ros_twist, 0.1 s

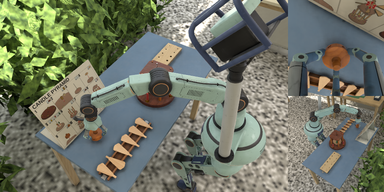R 513 414 51, 1 0 -100, -11 -99 0, 60, tips 0 -37 146, 34 19 147, -33 20 146. Base. Camera -83 868 1186, 35 -55 -76, -84 -54 1

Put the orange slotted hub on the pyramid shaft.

twist: {linear: {x: -0.021, y: -0.097, z: 0.134}, angular: {x: 0.00, y: 0.00, z: -0.09}}
gripper: {position: 0.045}
thumb: {thumb_x: 0.000, thumb_y: 0.000, thumb_z: 0.000}
index: {index_x: -0.010, index_y: -0.010, index_z: -0.005}
middle: {middle_x: 0.015, middle_y: -0.005, middle_z: -0.010}
cmd_vel: {linear: {x: 0.000, y: 0.000}, angular: {z: 0.00}}
